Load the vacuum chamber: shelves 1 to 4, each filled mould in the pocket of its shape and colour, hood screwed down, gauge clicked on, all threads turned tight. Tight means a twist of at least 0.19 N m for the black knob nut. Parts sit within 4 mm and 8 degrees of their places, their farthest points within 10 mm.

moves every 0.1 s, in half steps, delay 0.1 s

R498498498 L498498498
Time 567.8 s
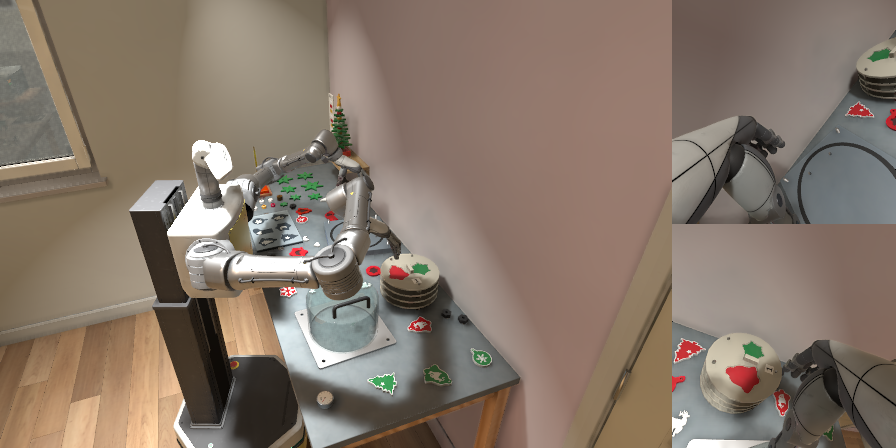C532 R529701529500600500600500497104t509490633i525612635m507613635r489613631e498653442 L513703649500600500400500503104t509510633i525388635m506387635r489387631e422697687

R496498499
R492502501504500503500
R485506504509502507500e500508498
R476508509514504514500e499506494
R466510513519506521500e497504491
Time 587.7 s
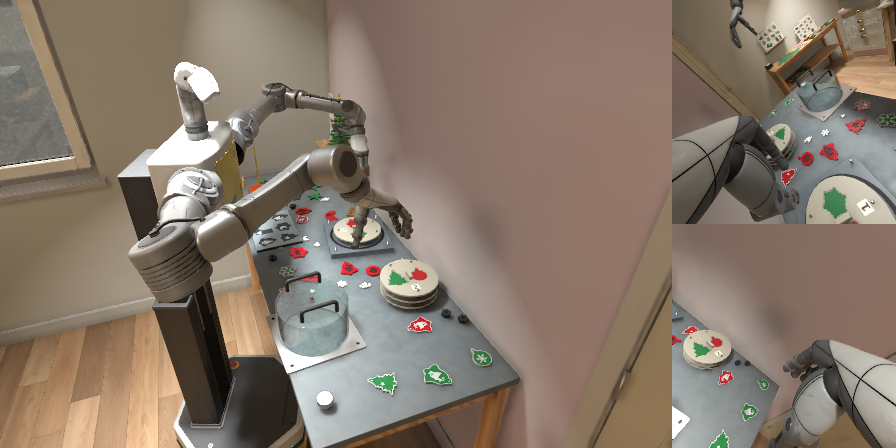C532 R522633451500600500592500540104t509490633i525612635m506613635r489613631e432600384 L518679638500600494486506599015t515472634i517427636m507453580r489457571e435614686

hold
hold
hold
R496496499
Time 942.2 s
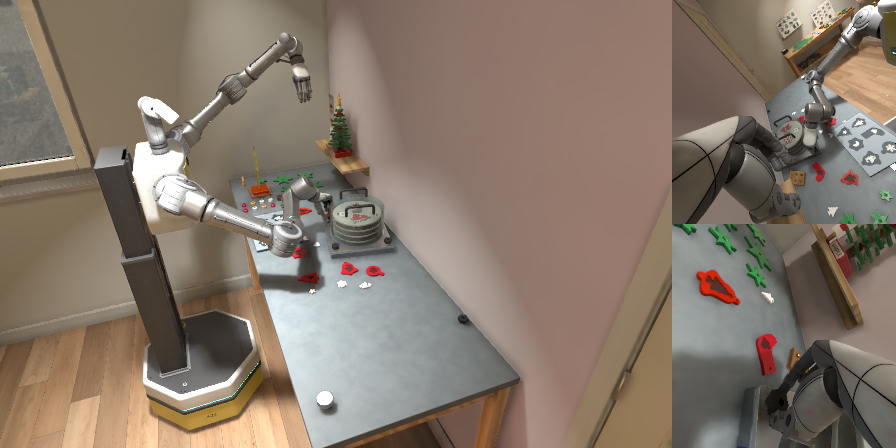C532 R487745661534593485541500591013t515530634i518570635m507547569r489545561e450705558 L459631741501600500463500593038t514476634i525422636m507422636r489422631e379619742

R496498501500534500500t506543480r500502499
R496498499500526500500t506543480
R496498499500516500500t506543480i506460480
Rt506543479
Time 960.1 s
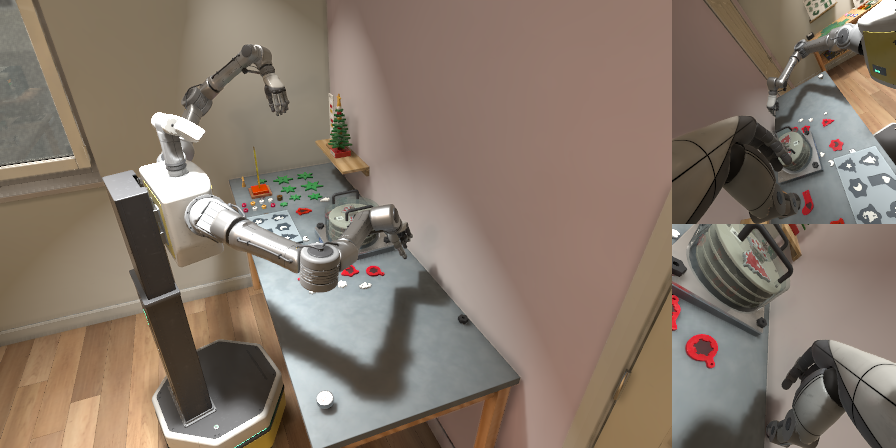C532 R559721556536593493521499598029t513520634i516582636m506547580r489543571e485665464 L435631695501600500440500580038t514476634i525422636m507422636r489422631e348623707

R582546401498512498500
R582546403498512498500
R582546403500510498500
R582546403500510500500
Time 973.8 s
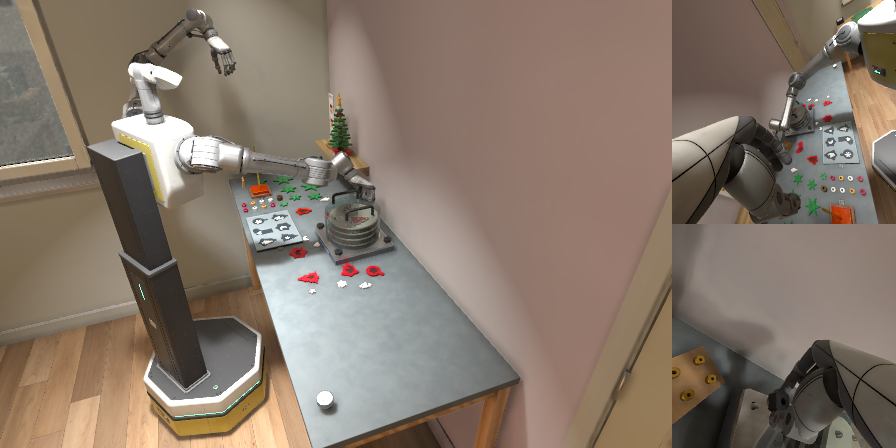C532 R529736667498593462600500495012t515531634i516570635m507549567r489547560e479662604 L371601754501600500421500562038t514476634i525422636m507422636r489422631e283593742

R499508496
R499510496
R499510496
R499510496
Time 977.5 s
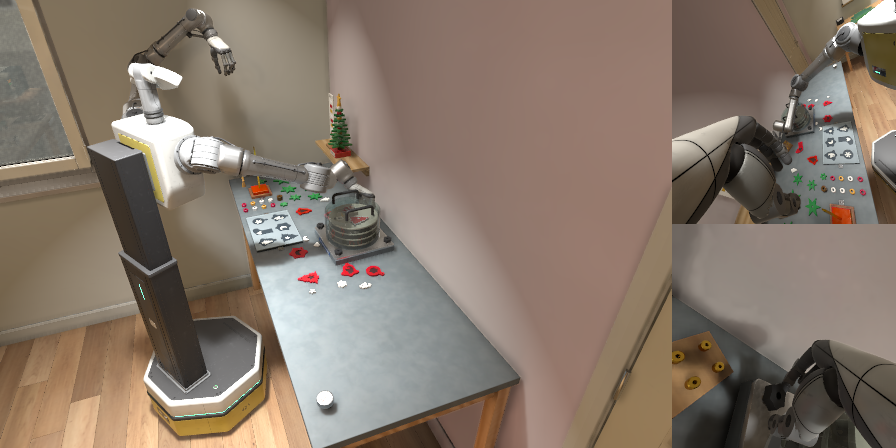C532 R530744664498593463600500495018t515527634i518573635m507549567r489547560e478668603 L371601753501600501421500562038t514476634i525422636m507422636r489422631e283593742

R485498542
R471498516t501505499m500499505r500498505
R474498474r500499503e510496471
R490498446t500501500m500499504r500499504
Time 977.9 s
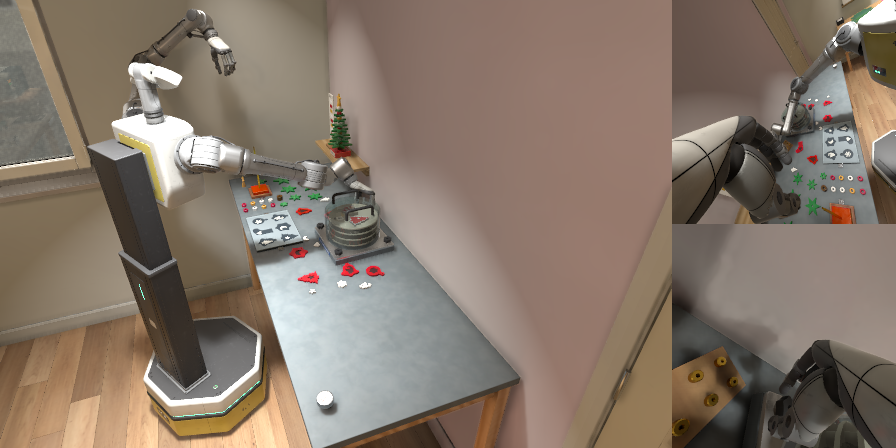C532 R528745672498593462600500495018t515526634i517573635m507547573r489545565e475669610 L371601754501600500421501562038t514476634i525422636m507422636r489422631e283593742

R512498451i499496499m500500504
R525498480i499494499
R523498522
R507500548i499500500m500500502r500500501
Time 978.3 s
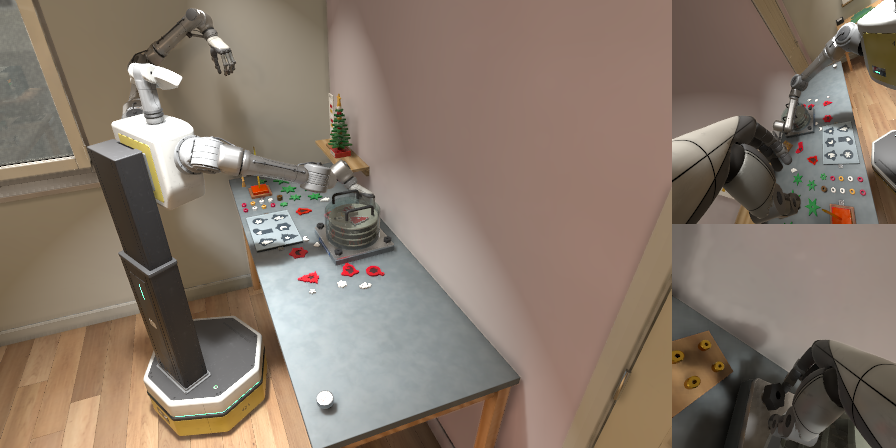C532 R531744664498593463600500495017t515527634i517573635m507547578r489544569e477668605 L371601753501600501421500562038t514476634i525422636m507422636r489422631e283593742

R485498542
R472498514t501505499i500501500m500500501r500500501
R474498474
R490498448t500501500m500500501r500500501
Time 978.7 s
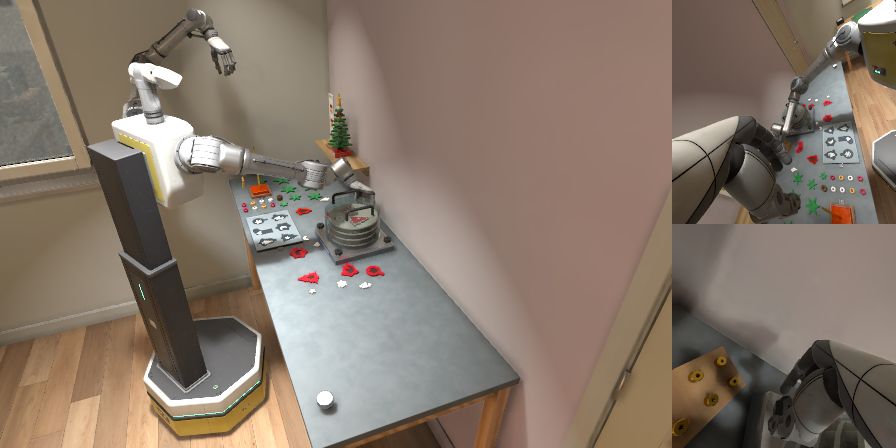C532 R528745671498593462600500495018t515527634i516574635m507547579r489544570e475669610 L371601754501600500421501562038t514476634i525422636m507422636r489422631e283593742

R511500453i500495499
R525500480i500494499
R523498524i500497500e487496547
R507498548i500499500
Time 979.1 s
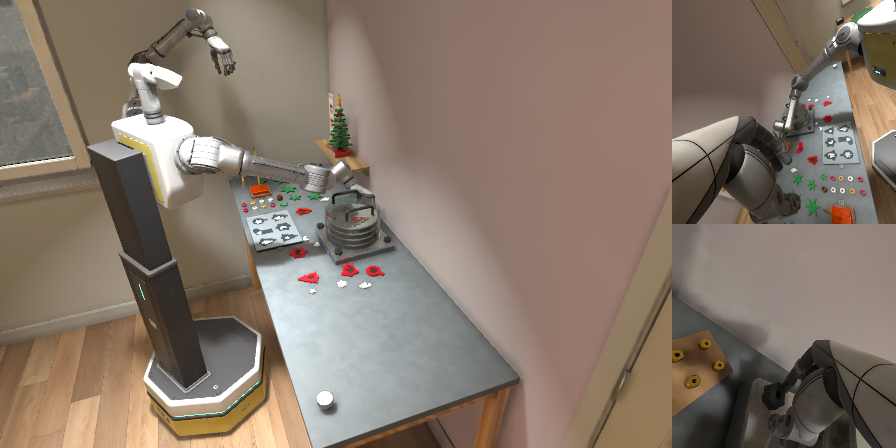C532 R531745664498593463600500495017t515527634i517574635m507547580r489544571e477668606 L371601753501600501421500562038t514476634i525422636m507422636r489422631e283593742

R485496542
R472496514t501505499
R474498474i500501500
R490498448
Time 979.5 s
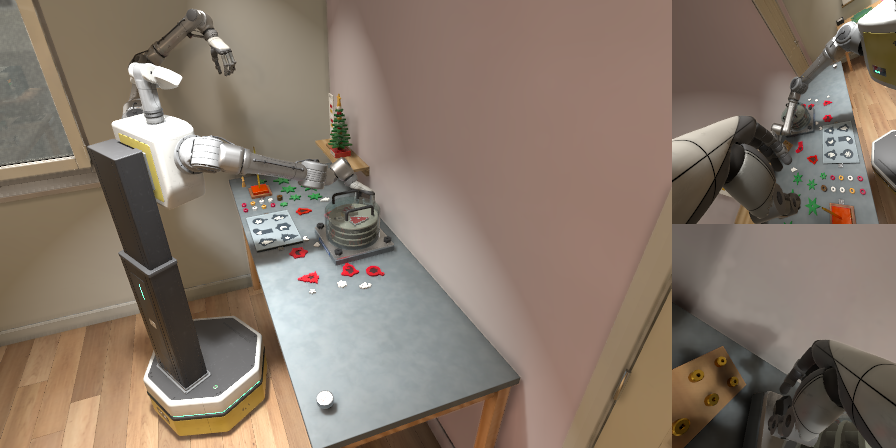C532 R528745671498593463600500495017t515527634i517575635m507547580r489544571e476668608 L371601754501600500421501562038t514476634i525422636m507422636r489422631e283593742

R512500451i499496500
R525500480t500499500
R523498522
R507498548
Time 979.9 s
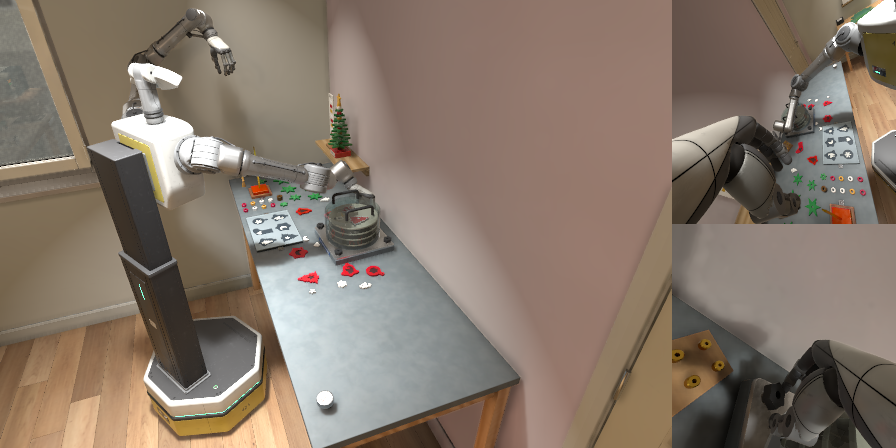C532 R531745664498593463600500495017t515527634i516574636m507547580r489544571e477668605 L371601753501600501421500562038t514476634i525422636m507422636r489422631e283593742

R485498542t500502500
R471498516t501505500
R476498474e510496473
R490498448t500501500
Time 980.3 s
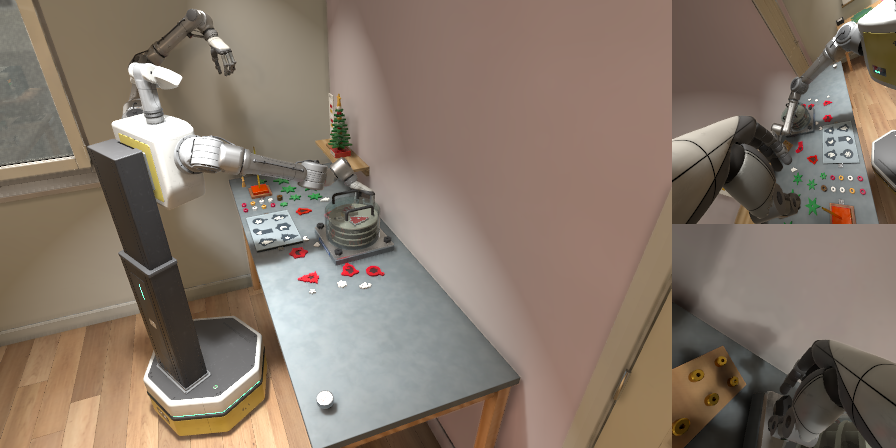C532 R528745671498593462600500495018t515527634i516574636m507547580r489544571e475669610 L371601754501600500421501562038t514476634i525422636m507422636r489422631e283593742

R512498451
R523498479i500495499
R523498522
R507500548
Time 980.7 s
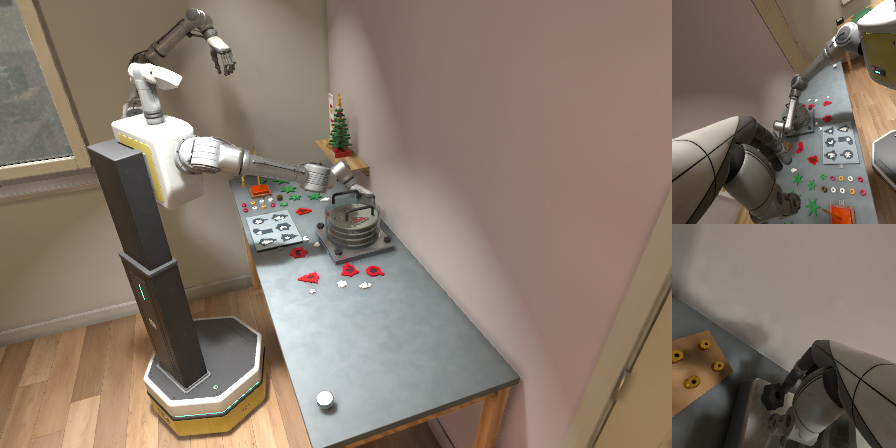C532 R531745664498593463600500495016t515527634i516574636m507547580r489544571e477668605 L371601753501600501421500562038t514476634i525422636m507422636r489422631e283593742

R485498542i500501500
R472498514t501505499
R476498474
R490498448t500501500
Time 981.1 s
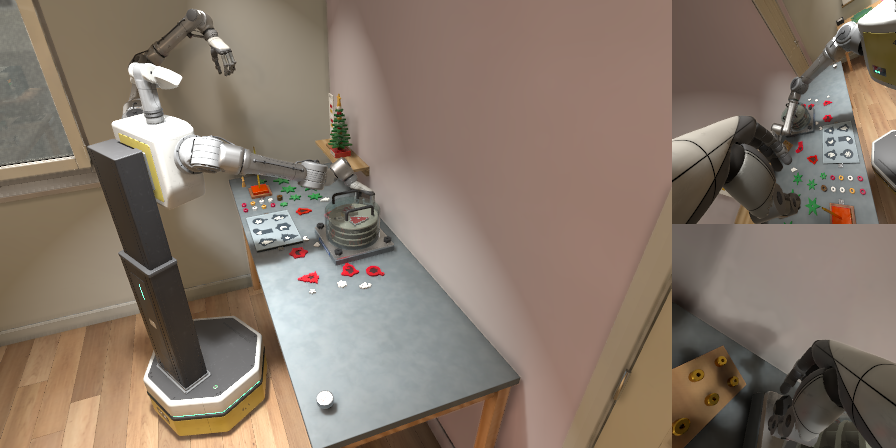C532 R528745671498593462600500495018t515527634i516576636m507547580r489544571e476669608 L371601754501600500421501562038t514476634i525422636m507422636r489422631e283593742

R511498453i500495499
R525498482i500494499
R523498522
R507500548i500499500e478500565
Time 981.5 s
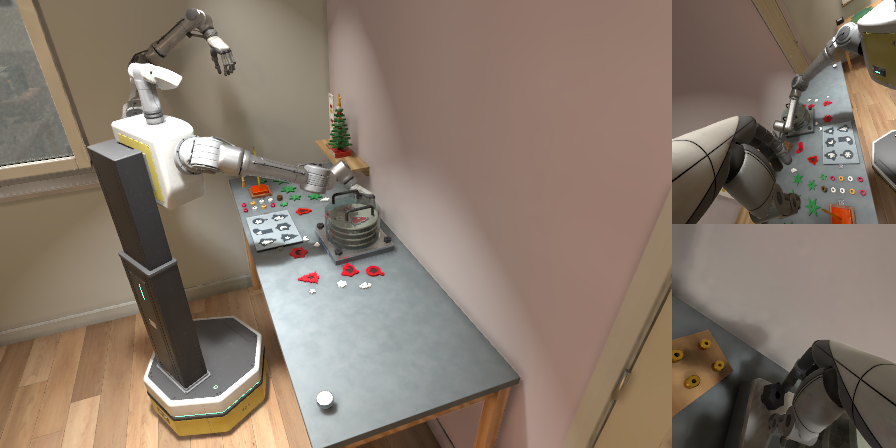C532 R530745664498593463600500495016t515528634i517574635m507547580r489544571e477669603 L371601753501600501421500562038t514476634i525422636m507422636r489422631e283593742

R485498542
R473496516i500501500
R474498474
R490498446
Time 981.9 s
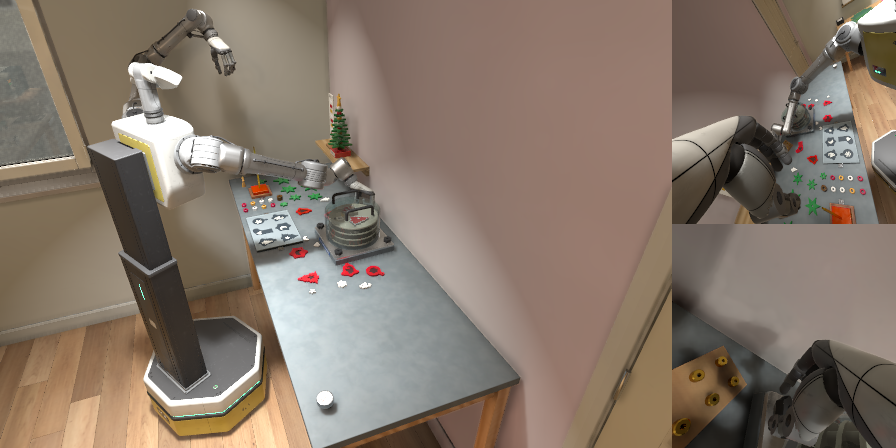C532 R528745671498593462600500495017t515527634i517575635m507547580r489544571e476668608 L371601754501600500421501562038t514476634i525422636m507422636r489422631e283593742

R512500451i499497500
R525500480i499494499
R523498524
R507498548i500499500
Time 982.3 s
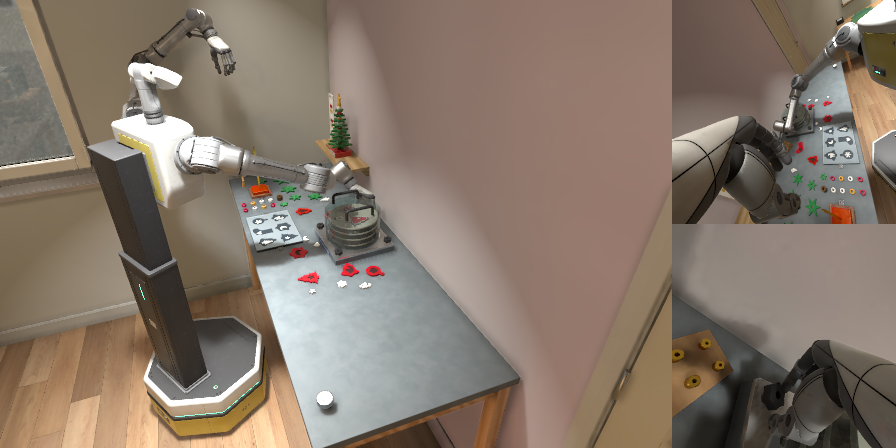C532 R530745664498593463600500495017t515528634i516575635m507547580r489544571e477668603 L371601753501600501421500562038t514476634i525422636m507422636r489422631e283593742

R485498542
R472498514
R476498474
R488498448e517494452
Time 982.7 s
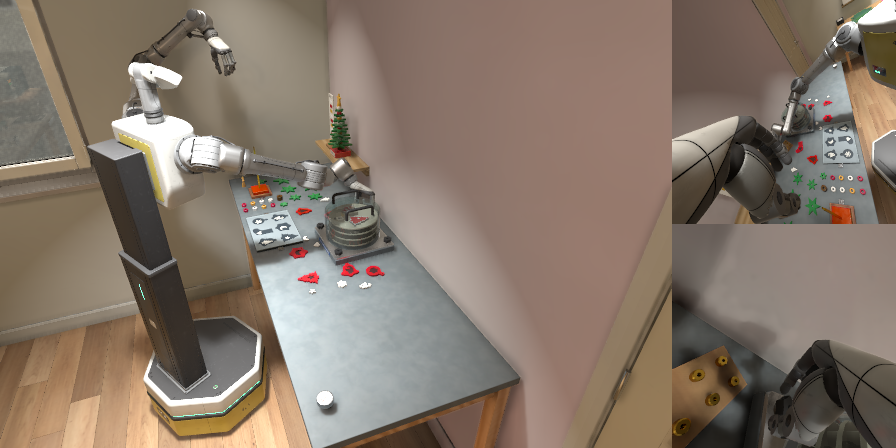C532 R528745671498593462600500495018t515527634i516576636m507547580r489544571e476669608 L371601754501600500421501562038t514476634i525422636m507422636r489422631e283593742

R495498453
Ri500494499
R496498497
Ri500496499
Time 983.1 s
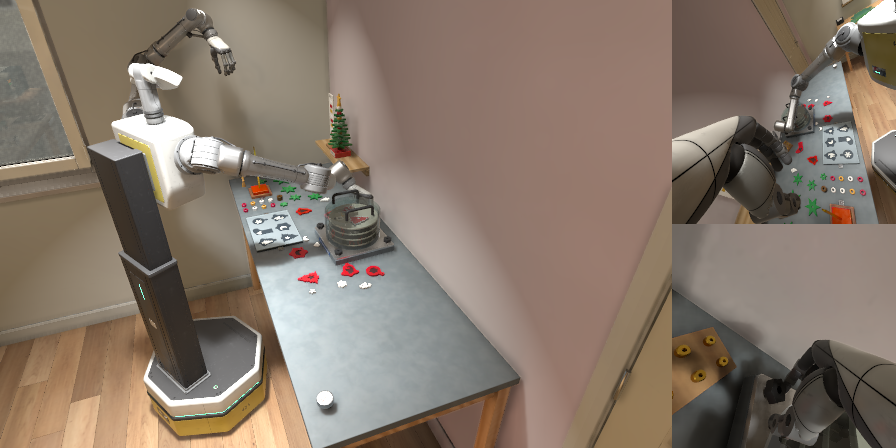C532 R527745664499593463600500495017t515528634i516576636m507547580r489544571e478668602 L371601753501600501421500562038t514476634i525422636m507422636r489422631e283593742

R500498502i500496499
R512496502i500495499
R525494508
R522496530
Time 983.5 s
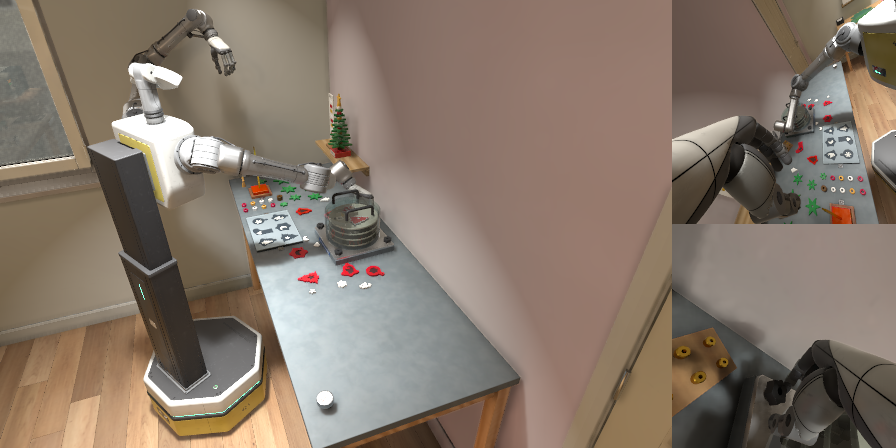C532 R528745664498593462600500495016t515528634i516574635m507547580r489544571e478668603 L371601754501600500421500562038t514476634i525422636m507422636r489422631e283593742

R507498548i500501500
R486498540i500502501
R472498514
R476498472500500500500
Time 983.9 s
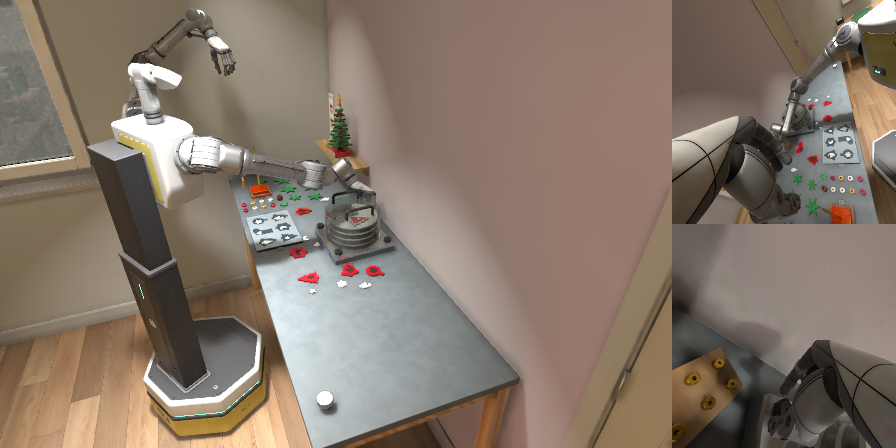C532 R529745672498593462600500495017t515527634i516574635m507547580r489544571e475669611 L371601754501600500421500562038t514476634i525422636m507422636r489422631e283593742

R490498448
R511498453
R523500479i500494499e501494506
R523498520i500496499
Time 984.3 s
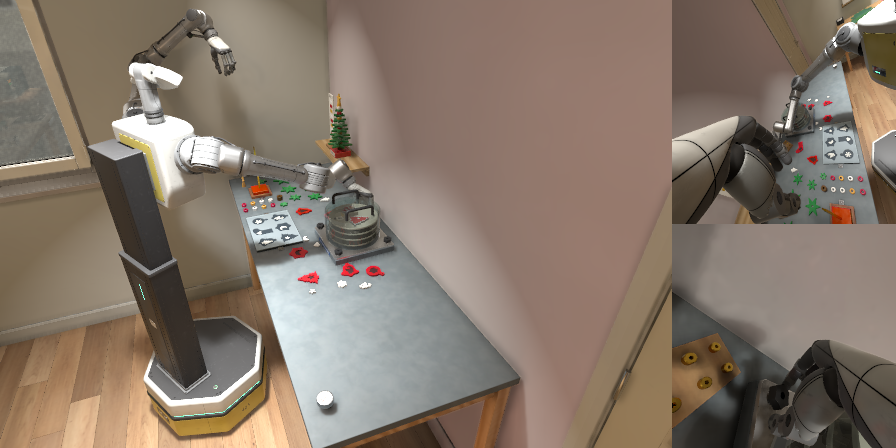C532 R528745666498593463600500495018t515527634i516577636m507547580r489544571e477669604 L371601753501600500421500562038t514476634i525422636m507422636r489422631e283593742

R509498548i500499499
R485498542
R472498514i500501500
R474498472
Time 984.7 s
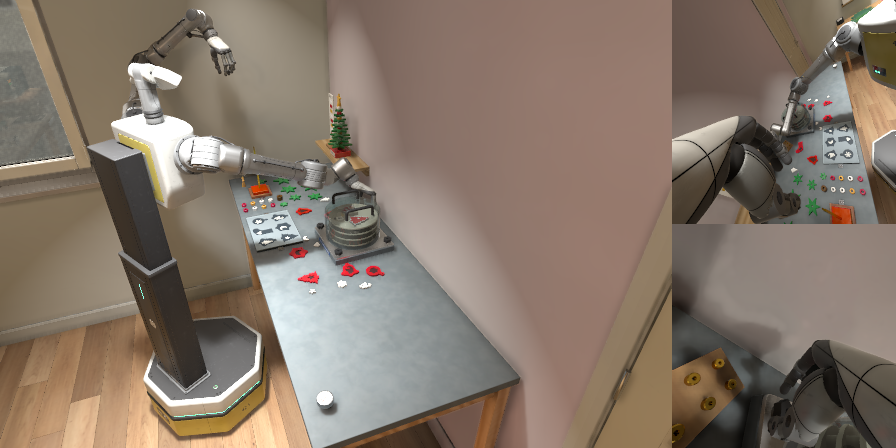C532 R529745672498593462600501495017t515527634i516573635m507547580r489544571e475669611 L371601754501600500421500562038t514476634i525422636m507422636r489422631e283593742

R490498446
R512498451
R523500479i499494499
R523498522
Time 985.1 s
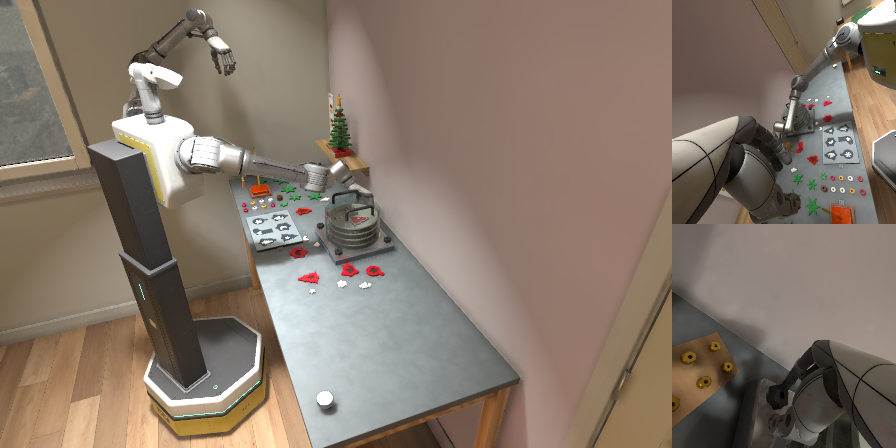C532 R528745665498593463600500495018t515528634i517577636m507547580r489544571e477669604 L371601753501600500421500562038t514476634i525422636m507422636r489422631e283593742

R509500548i500499500
R485498542
R471498516
R474498474e512496474
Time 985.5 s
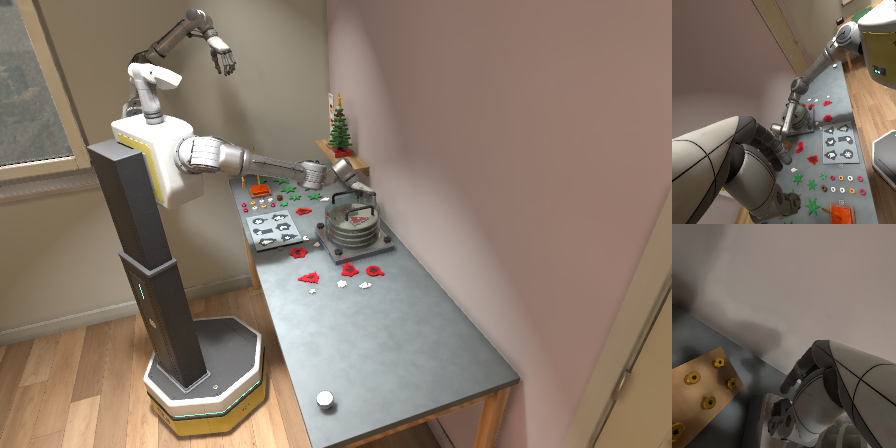C532 R529745672498593462600501495017t515527634i516574635m507547580r489544571e474669611 L371601754501600500421500562038t514476634i525422636m507422636r489422631e283593742

R490498448
R512498451
R523500479i499494499
R521498519
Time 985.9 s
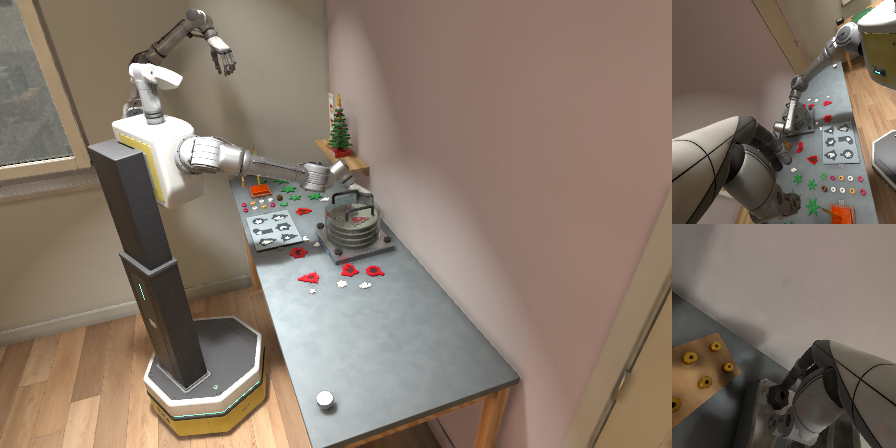C532 R528745666498593463600500495018t515527634i516577636m507547580r489544571e477668604 L371601753501600500421500562038t514476634i525422636m507422636r489422631e283593742

R509498548i500499500
R487498543
R472498514
R474498472
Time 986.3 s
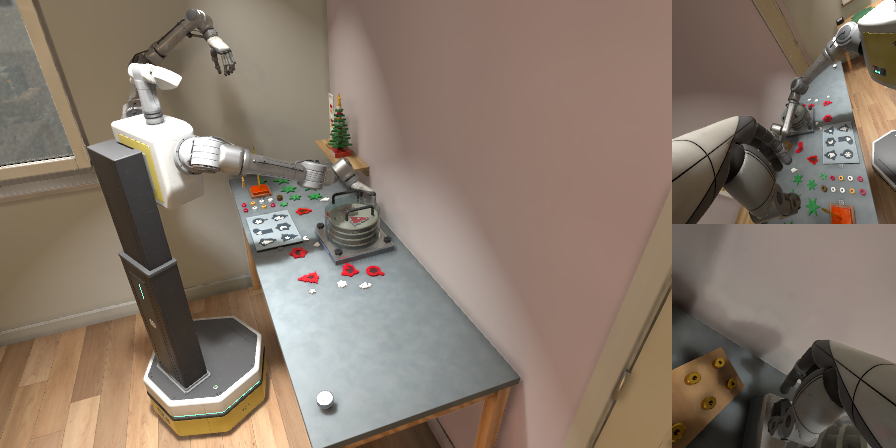C532 R529745672498593462600501495017t515527634i516574635m507547580r489544571e475669611 L371601754501600500421500562038t514476634i525422636m507422636r489422631e283593742

R490496448
R511498453
R525500480i499494499
R523498522i500496499
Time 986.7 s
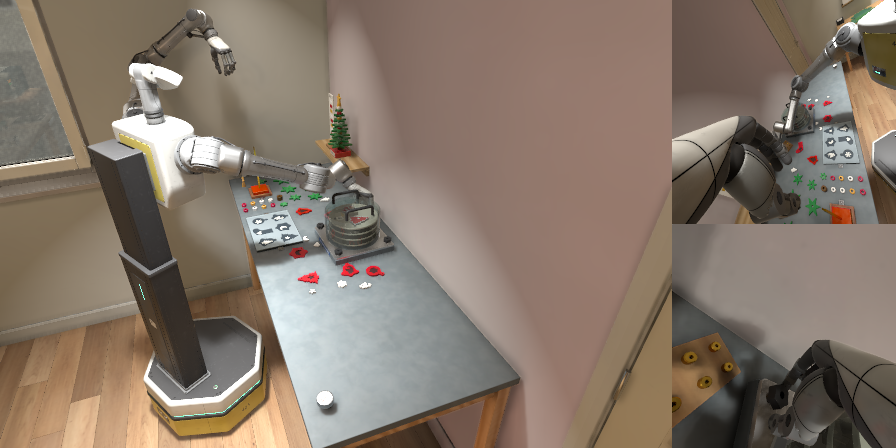C532 R529745665498593463600500495017t515528634i516575636m507547580r489544571e477669604 L371601753501600501421500562038t514476634i525422636m507422636r489422631e283593742

R509498548i500499500e476500567
R485498542e482500550
R472496514
R474498472
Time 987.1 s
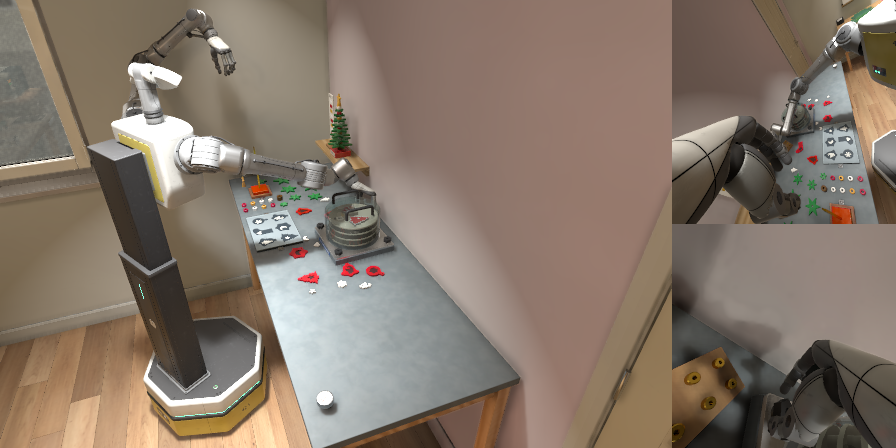C532 R529745672498593462600501495017t515527634i516574635m507547580r489544571e475669611 L371601754501600500421500562038t514476634i525422636m507422636r489422631e283593742

R490498448
R511500453
R523500479
R521498519i500495499
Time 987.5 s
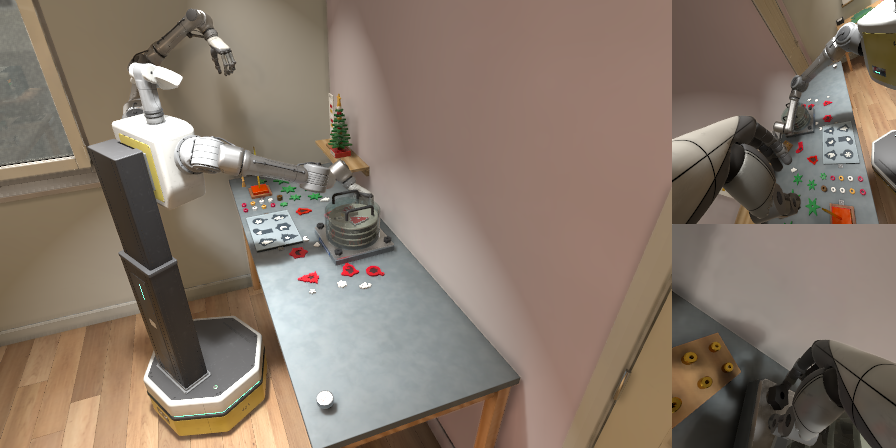C532 R529745665498593463600500495017t515527634i516575636m507547580r489544571e477669604 L371601753501600501421500562038t514476634i525422636m507422636r489422631e283593742

R509498546i500499500
R487498543
R472498514t501504499
R474498474
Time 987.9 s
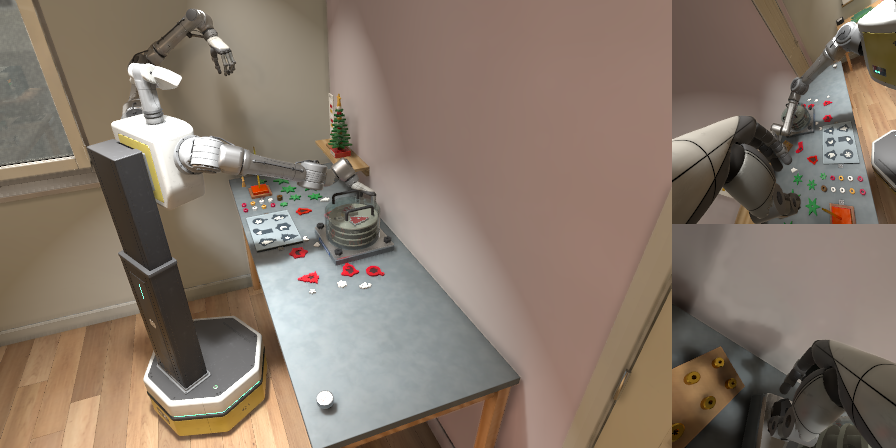C532 R530745672497593462600501495018t515526634i517574636m507547580r489544571e474669612 L371601754501600500421500562038t514476634i525422636m507422636r489422631e283593742

R490498448e517494454
R512498451t500499500
R525502469
R521500511i498494499
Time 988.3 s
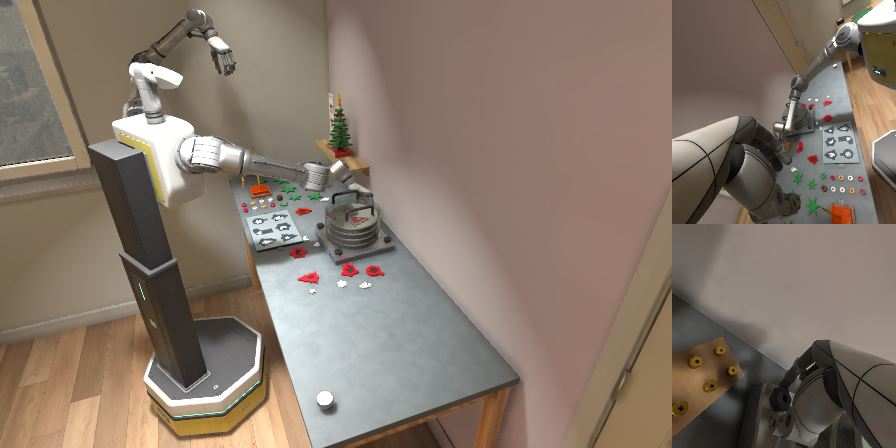C532 R529745666498593463600500496017t515528634i517576636m507547580r489544571e477668604 L371601754501600500421500562038t514476634i525422636m507422636r489422631e283593742

R509498544i499498499
R487498543i500499500
R473496520t501507500
R473498476t500502500i500501500
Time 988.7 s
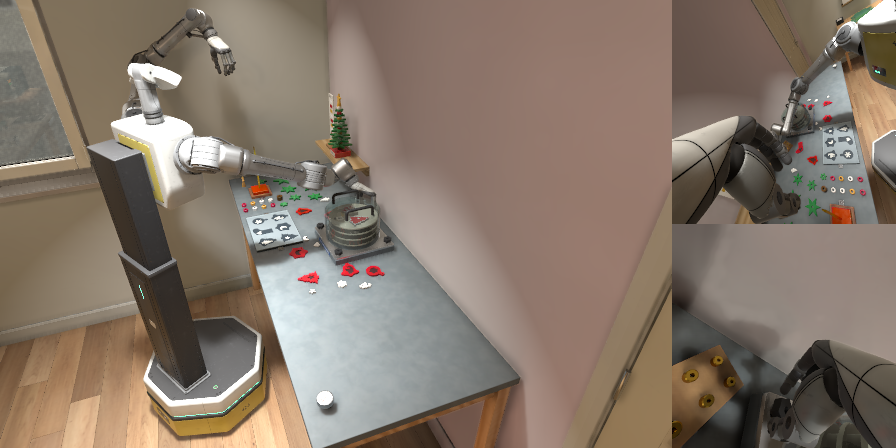C532 R530745671497593462600501495018t514525634i516573635m507547580r489544571e474669611 L371601753501600500421500562038t514476634i525422636m507422636r489422631e283593742

R490498448
R512498451
R525502471i499494499
R522500515i499494499e485500544
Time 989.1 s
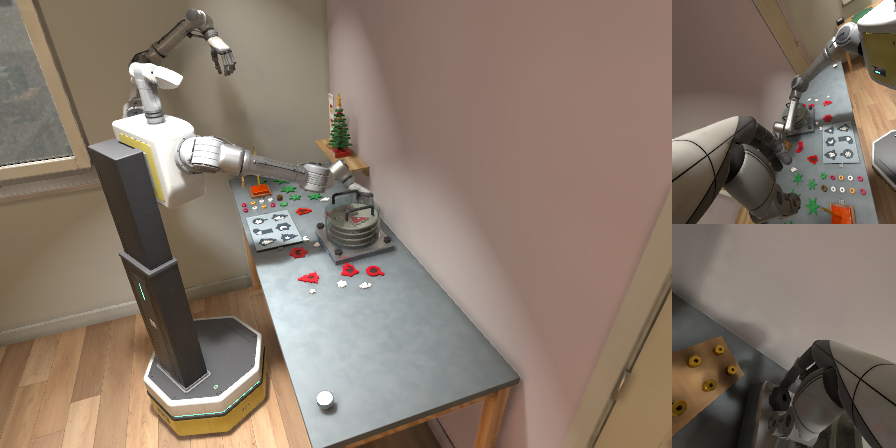C532 R528745666498593462600500496019t515527634i517578636m507547580r489544571e477669604 L371601754501600500421500562038t514476634i525422636m507422636r489422631e283593742

R509498544t500497500i500501500e478500567
R493496531t500498500i500503500
R486494500500498498500t501503499
R487498480500486498500t500501500
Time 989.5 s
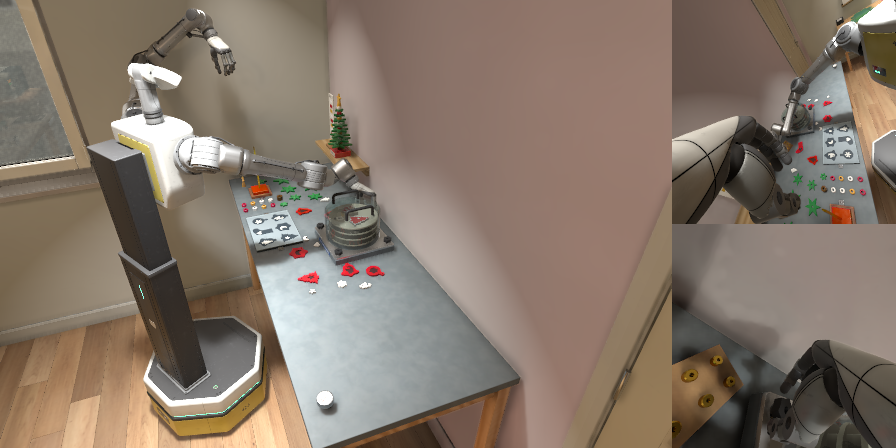C532 R530745671498593462600500495022t514523634i517576635m507547580r489544571e475669609 L371601754501600500421500562038t514476634i525422636m507422636r489422631e283593742

R490500484500472500500
R495498493500464502500
R496500497500466502500
R496500499502478500500
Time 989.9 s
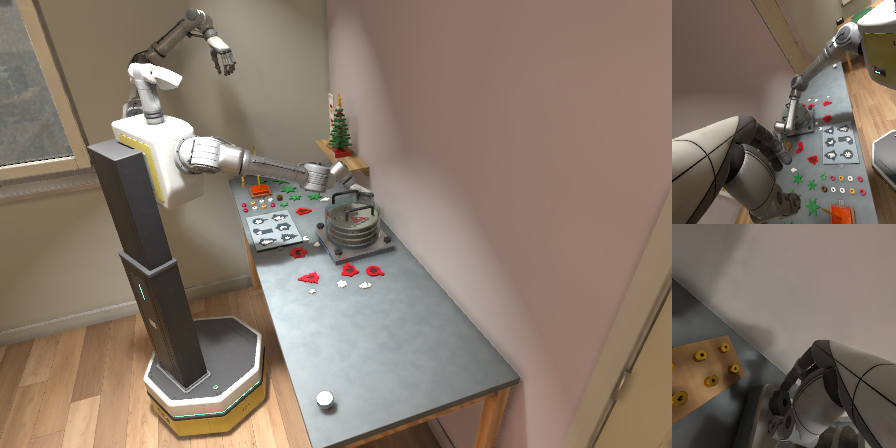C532 R529745668504592462599500511021t514524634i517577635m507547580r489544571e478668602 L371601753501600501421500562038t514476634i525422636m507422636r489422631e283593742

hold
hold
hold
R498496498500500500500
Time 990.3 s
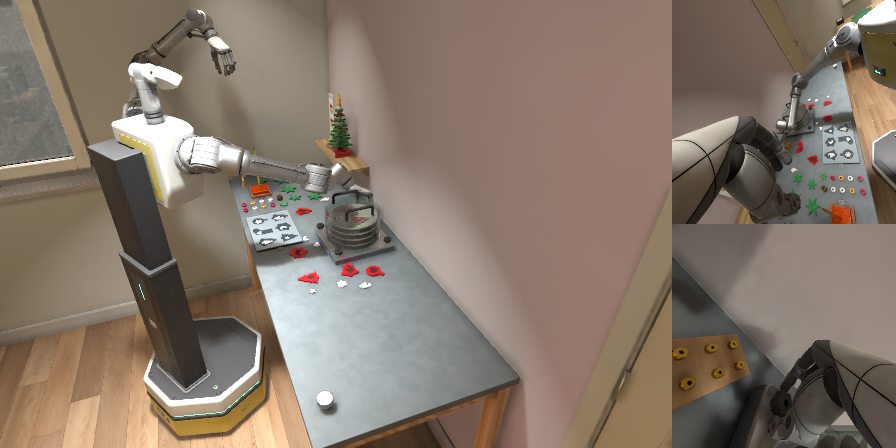C532 R528746669508593463598500521021t514524634i517577635m507547580r489544571e479667599 L371601754501600500421500562038t514476634i525422636m507422636r489422631e283593742

hold
R500496498t501504500i500498500
R503496496t501507500i499494500
R503494494t502510500i500491500
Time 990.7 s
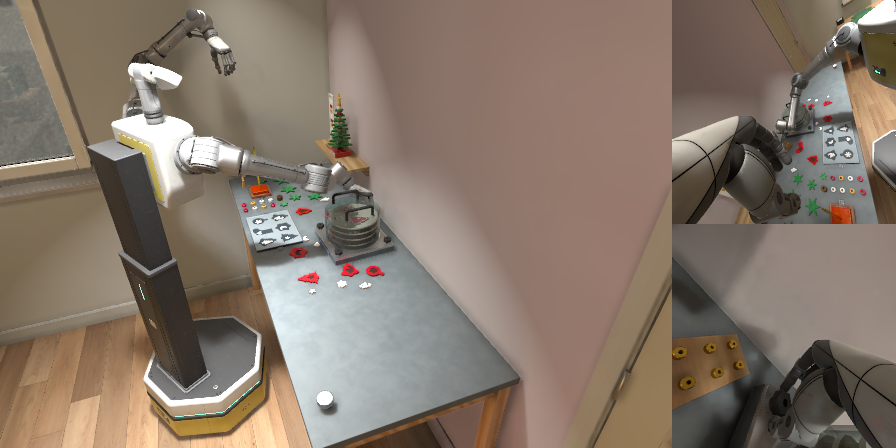C532 R529745668508593463598500521017t515527634i516575635m507547580r489544571e479667599 L371601754501600500421500562038t514476634i525422636m507422636r489422631e283593742

Rt500501500i500493500
Rt501517495i502486496m500500499r500500499
Rt504533487i505471488m500500497r500500497
R498500498500504500500t506545478i508460479m500500496
R500498498500512500500t505544479i506462480r500500497
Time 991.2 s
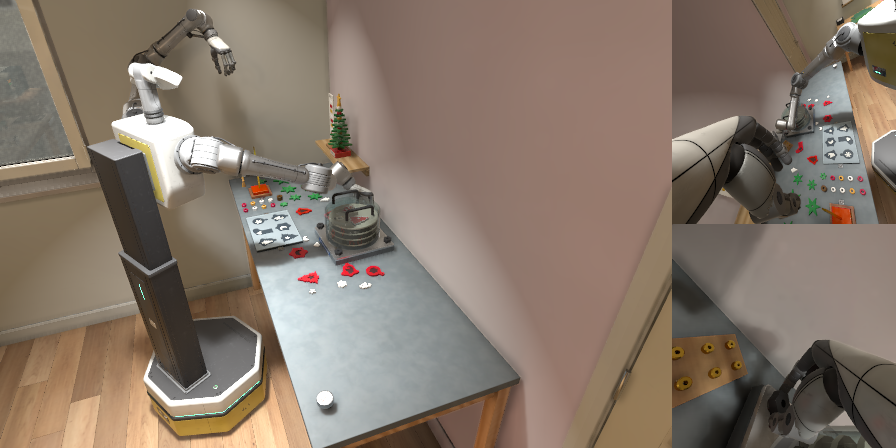C532 R529745668508593463598500521013t515529634i517571635m507547579r489544570e479667598 L371601754501600500421500562038t514476634i525422636m507422636r489422631e283593742

R500498498500520500500t506545478i506460479m500500497r500500497
R500498498500522500500t506545478m500500497r500500497
R500498500500522500500t506546478m500500497r500500497e489502535
R500498500500522500500t506545478m500500497r500501497
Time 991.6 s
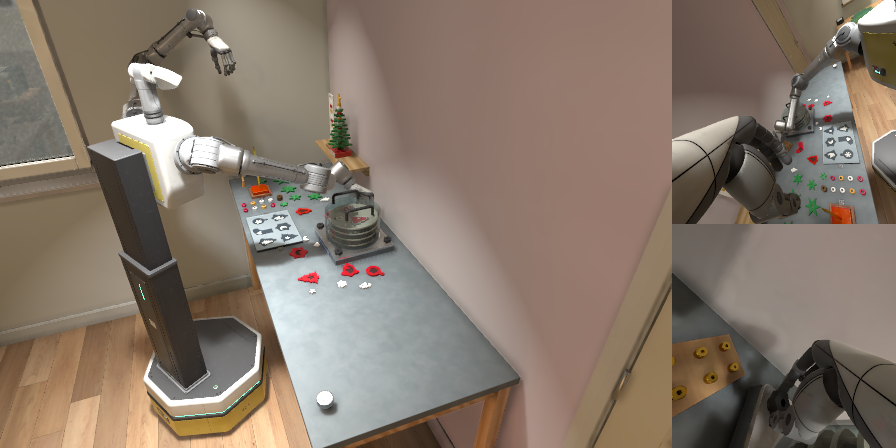C532 R529745668504593463599500511012t515530634i518570635m507547574r489544566e478668602 L371601754501600500421500562038t514476634i525422636m507422636r489422631e283593742

R500498498500520500500t506545478m500500497r500501497
R500498498500516500500t507546478m500500497r500501497
R498498498500512500500t507546478m500501497r500501498
R498498498500510500500t507546478
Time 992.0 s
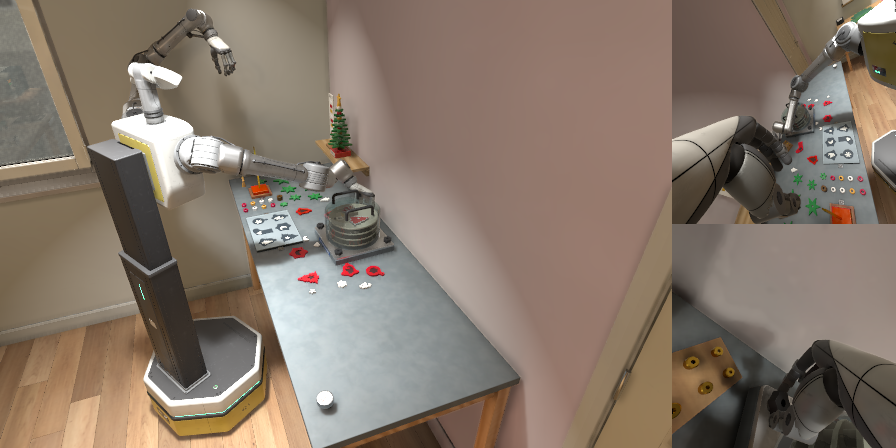C532 R529745668499593463600500499013t515529634i519570635m507547570r489545562e477668606 L371601754501600500421500562038t514476634i525422636m507422636r489422631e283593742

R498498498500508500500t507546477m500501498r500502499
R498498498500508500500t507546478m500501499
R498498498500510500500t507546477
R498498498500510500500t507546477
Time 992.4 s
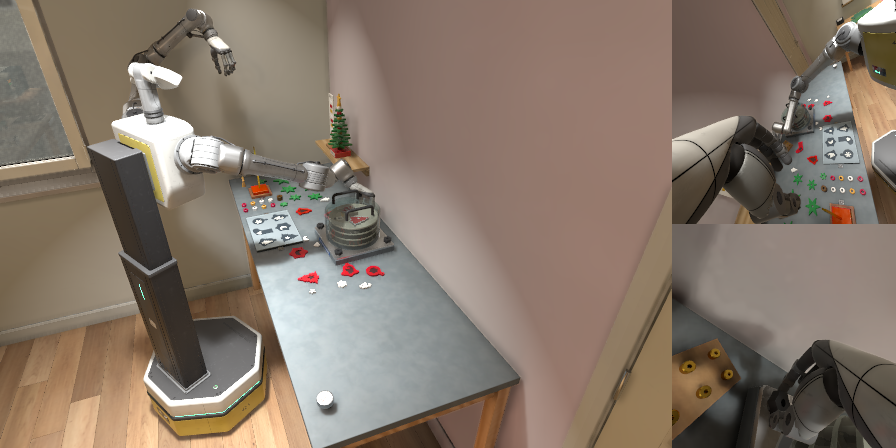C532 R529745668498593463600500494013t515529634i519570635m507548568r489547560e476669607 L371601754501600500421500562038t514476634i525422636m507422636r489422631e283593742

R500498498500510500500t507546477
R498498498500510500500t507546478i505460480
R498498498500510500500t508546478
R498498498500510500500t508546477
